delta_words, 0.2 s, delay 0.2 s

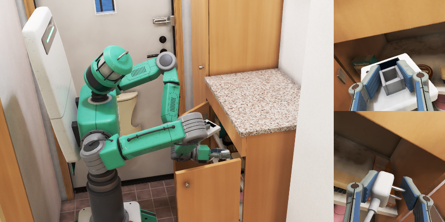R 212 1031 1503, 99 13 3, 7 -27 -96, 37. L 138 1008 1729, 86 18 48, 47 8 -88, 26. Base. Camera 1805, -3 47 88, 100 6 0

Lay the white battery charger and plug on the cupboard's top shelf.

R right 55 down 34 away 1 tipnear 8 ccw 3 tipright 1 close 22 L right 40 down 30 away 3 tipaway 3 ccw 3 tipright 2 close 16 B500500500
